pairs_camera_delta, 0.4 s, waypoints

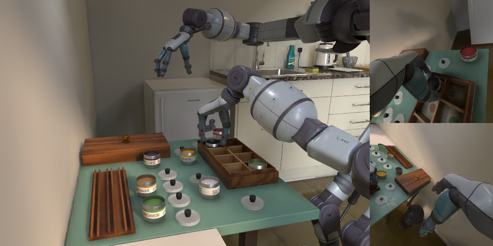R -40 -222 1293, 0 96 27, -83 16 -54, 119, tips 21 -14 152, 30 130 154, 6 130 155. L 97 56 1074, 0 96 28, 86 14 -49, 37, tips 21 -16 154, 22 -93 155, 9 -55 79. Base. Camera 1196, -1 -96 -28

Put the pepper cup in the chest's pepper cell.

R: position x=+0 y=+0 z=+0 thumb thumb_x=+0 thumb_y=+0 thumb_z=+0 index index_x=+0 index_y=+0 index_z=+0 middle middle_x=+0 middle_y=+0 middle_z=+0 | L: position x=-3 y=-6 z=-4 rotation rx=+0.0 ry=-0.2 rz=+0.0 grip=+4 thumb thumb_x=+0 thumb_y=-1 thumb_z=+0 index index_x=-2 index_y=-8 index_z=+0 middle middle_x=+0 middle_y=+1 middle_z=+0 | base forward=+0 left=+0 turn_left=+0.0
